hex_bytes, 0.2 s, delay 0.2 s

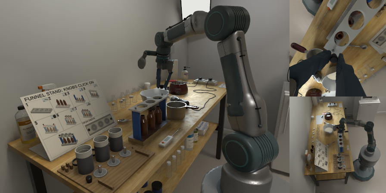R 74 252 1027, -10 98 15, -97 -13 22, 20. Base. Camera 484, -1 29 96, 100 4 0

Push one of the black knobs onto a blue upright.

8257E28AC7FF7EE7FEFFF800800800
